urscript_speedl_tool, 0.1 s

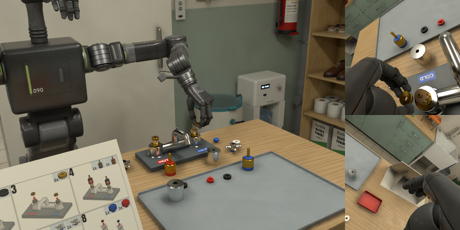R -283 62 1001, 0 100 0, 47 0 -88, 96, tips 15 -12 123, 21 106 124, 4 106 125, -13 107 122, -28 104 102. L 75 456 1161, 0 100 0, -70 0 71, 17, tips 15 -30 125, 24 -62 126, 6 -62 125, -10 -42 57, -22 -41 51. Camera 1402, -1 34 94, 100 4 0

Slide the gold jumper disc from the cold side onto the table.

speedl(in_tool([0.000, 0.000, 0.000, 0.00, 0.00, 0.00]), a=5) # right
rq_move(0) # right
set_thumb([0.000, 0.000, 0.000]) # right
set_index([0.000, 0.000, 0.000]) # right
set_middle([0.000, 0.000, 0.000]) # right
set_ring([0.000, 0.000, 0.000]) # right
set_little([0.000, 0.000, 0.000]) # right
speedl(in_tool([-0.201, -0.026, 0.055, -0.01, 0.01, -0.39]), a=5) # left
rq_move(251) # left
set_thumb([0.000, 0.000, 0.000]) # left
set_index([0.000, 0.000, 0.000]) # left
set_middle([0.000, 0.000, 0.000]) # left
set_ring([0.000, 0.000, 0.000]) # left
set_little([0.000, 0.000, 0.000]) # left
